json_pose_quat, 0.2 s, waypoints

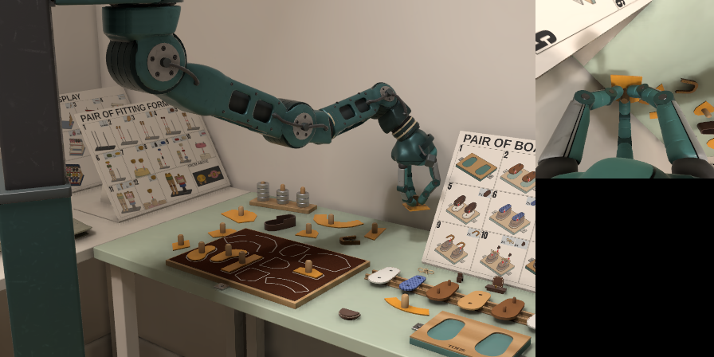R 703 165 867, 13 5 -99, -78 62 -7, 9, tips 0 -12 152, 11 6 152, -12 7 152. Base. Camera -130 -1195 1349, 32 91 -27, 94 -33 -1
{"arm": {"position": [0.703, 0.165, 0.867], "rotation": [0.068, -0.438, 0.896, -0.006], "gripper": 0.009, "thumb": [0.000, -0.012, 0.152], "index": [0.011, 0.006, 0.152], "middle": [-0.012, 0.007, 0.152]}, "base": [0.000, 0.000, 0.000]}

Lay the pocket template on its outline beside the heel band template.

{"arm": {"position": [0.703, 0.165, 0.887], "gripper": 0.000, "thumb": [0.000, -0.002, 0.147], "index": [-0.002, -0.001, 0.145], "middle": [0.000, 0.000, 0.145]}}
